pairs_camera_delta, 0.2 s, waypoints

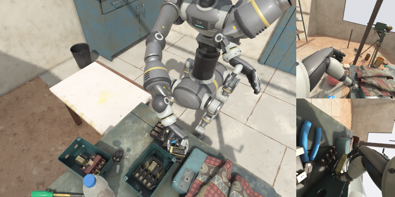R 116 211 722, -18 98 7, 96 19 -20, 32, tips 13 9 104, 13 71 106, 5 38 53, -8 35 47, -18 35 43. L 329 -37 625, -23 97 -6, -94 -21 28, 81, tips 13 10 103, 18 -89 104, 3 -89 105, -11 -90 102, -24 -88 86. Camera 739, -2 -67 -74

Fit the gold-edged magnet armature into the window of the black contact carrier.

R: position x=+0 y=-2 z=-1 rotation rx=+0.0 ry=+0.0 rz=-0.1 grip=-14 thumb thumb_x=+1 thumb_y=+21 thumb_z=-4 index index_x=+2 index_y=-21 index_z=-3 middle middle_x=+0 middle_y=+0 middle_z=+0 ring ring_x=+0 ring_y=-1 ring_z=+0 little little_x=+1 little_y=-1 little_z=+1 | L: position x=-8 y=+55 z=+45 rotation rx=+1.7 ry=+0.9 rz=-0.9
